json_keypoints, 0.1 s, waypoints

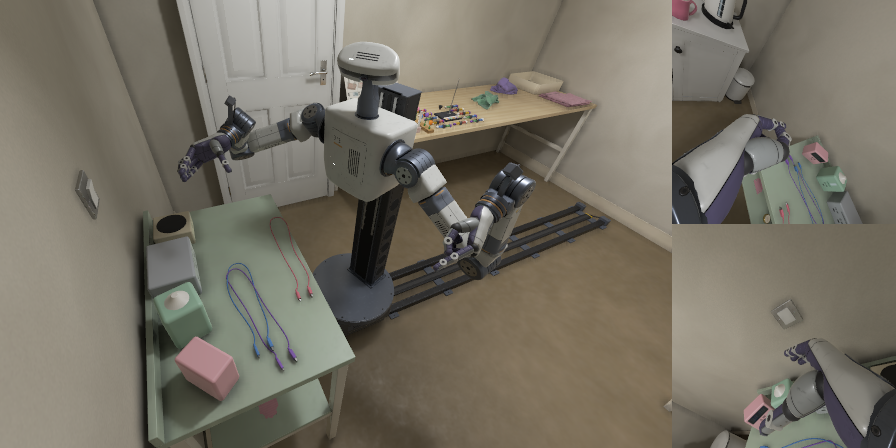R 566 -120 1135, 47 82 -32, 87 -50 1, 96, tips 15 -12 123, 21 106 124, 4 106 125, -13 107 122, -28 104 102. L 341 453 1139, 66 -68 -31, -58 -73 36, 0, tips 33 -80 94, 28 -107 124, 5 -40 65, -10 -38 59, -22 -37 56. Base. Camera 836 627 1598, -55 -51 -66, -71 70 5
{"right": {"points": [509.0, -218.2, 1172.9, 515.6, -90.9, 1134.2, 616.3, -148.5, 1135.8], "thumb": [14.9, -12.0, 123.1], "index": [21.1, 105.6, 124.2], "middle": [3.9, 106.3, 125.3], "ring": [-12.5, 106.7, 121.6], "little": [-28.1, 104.4, 102.2]}, "left": {"points": [261.6, 534.8, 1176.8, 335.0, 445.6, 1142.9, 346.7, 460.2, 1135.7], "thumb": [32.6, -79.7, 94.2], "index": [28.3, -107.5, 123.5], "middle": [4.9, -40.2, 65.1], "ring": [-10.1, -37.6, 59.4], "little": [-22.0, -37.3, 55.6]}, "base": [0.0, 0.0, 0.000]}

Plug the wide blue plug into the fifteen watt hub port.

{"right": {"points": [509.1, -217.8, 1172.9, 520.0, -92.8, 1134.3, 612.2, -145.5, 1135.7], "index": [17.1, 105.6, 124.3], "middle": [3.9, 63.1, 113.3], "ring": [-12.6, 73.7, 119.6], "little": [-26.1, 86.4, 109.2]}, "left": {"points": [261.6, 534.8, 1176.9, 335.0, 445.6, 1142.9, 346.7, 460.1, 1135.7], "thumb": [32.6, -77.8, 94.0], "index": [28.4, -111.1, 121.9], "middle": [4.9, -40.1, 63.4], "ring": [-10.2, -37.7, 59.3], "little": [-21.8, -37.3, 54.0]}, "base": [0.2, -0.1, 0.000]}
